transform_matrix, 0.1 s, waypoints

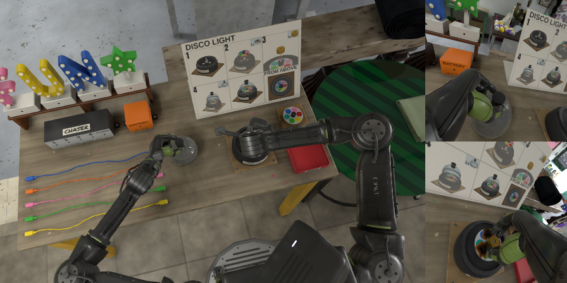R 504 -56 97, 1 1 -100, 85 -52 1, 28, tips 15 26 124, 23 68 125, 7 69 125, -10 40 65, -22 40 58. L 544 193 93, 22 -76 -61, -96 -28 0, 10, tips 15 -29 124, 15 -63 126, 6 -45 63, -10 -43 56, -22 -42 51. Base. Camera 81 135 1084, 41 -5 -91, -21 -98 -4
right matrix: 0.523 0.853 0.013 0.504 0.853 -0.523 0.007 -0.056 0.013 0.007 -1.000 0.097; gripper: 0.028; thumb: 0.015 0.026 0.124; index: 0.023 0.068 0.125; middle: 0.007 0.069 0.125; ring: -0.010 0.040 0.065; little: -0.022 0.040 0.058
left matrix: 0.174 -0.959 0.222 0.544 -0.586 -0.282 -0.760 0.193 0.791 0.003 -0.611 0.093; gripper: 0.010; thumb: 0.015 -0.029 0.124; index: 0.015 -0.063 0.126; middle: 0.006 -0.045 0.063; ring: -0.010 -0.043 0.056; little: -0.022 -0.042 0.051
base: 0.000 0.000 0.000

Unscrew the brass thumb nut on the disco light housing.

right matrix: 0.933 0.360 0.012 0.504 0.360 -0.933 0.006 -0.057 0.013 -0.002 -1.000 0.096; gripper: 0.026; ring: -0.010 0.041 0.066; little: -0.021 0.039 0.060
left matrix: 0.174 -0.960 0.222 0.543 -0.586 -0.282 -0.760 0.192 0.792 0.003 -0.611 0.093; gripper: 0.000; thumb: 0.016 -0.040 0.121; index: 0.017 -0.051 0.122
